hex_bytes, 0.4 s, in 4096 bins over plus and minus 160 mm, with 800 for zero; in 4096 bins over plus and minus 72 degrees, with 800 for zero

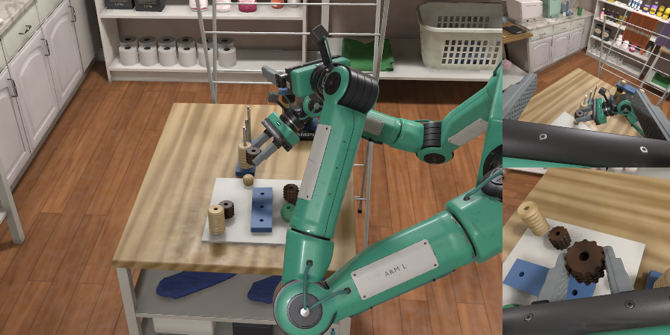R -26 1007 1473, -75 57 -33, -40 0 92, 38. L 66 598 1186, -41 20 89, 91 -2 42, 110. Base. Camera 1135, -2 58 82, 100 3 0

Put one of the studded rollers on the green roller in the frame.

82BB2949F6BC8018E2BCD800800800800800800000800800800
